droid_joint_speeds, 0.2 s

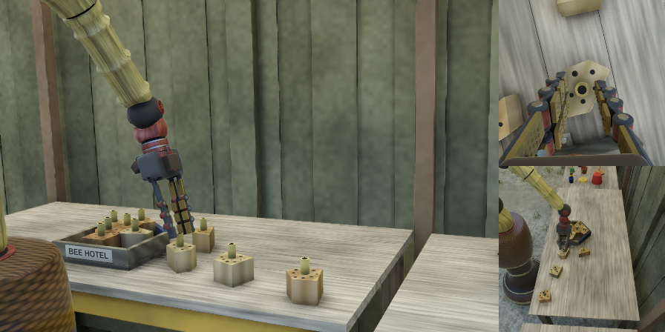R joints 18 -5 59 87 -27 44 115, 454 -228 93, -12 -29 -95, -92 39 0, 32. Torso joints 225. Camera -735 -701 416, 96 24 -15, 24 -97 -3

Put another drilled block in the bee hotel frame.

[0.01, 0.06, 0.04, -0.03, -0.04, -0.07, 0.04, 0.76, 0.000]
